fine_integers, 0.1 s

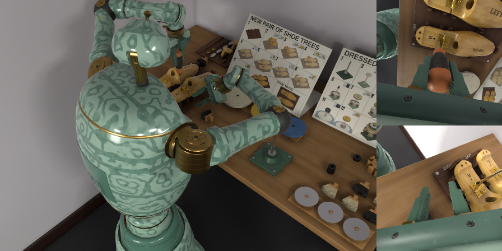R 376 116 961, -51 60 -62, 31 80 51, 33. L 395 250 1076, 0 0 -100, 99 11 0, 29. Base. Camera -345 -805 1982, 41 57 -71, 77 -63 -6
37607,11611,96056,-1722,-23714,-8177,3273,39486,24979,107630,20887,23400,11,2886,0,0,0

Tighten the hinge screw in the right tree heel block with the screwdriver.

37602,11631,96056,-1723,-23712,-8173,3273,39433,24982,107482,23594,20665,11,1894,11,-2,3
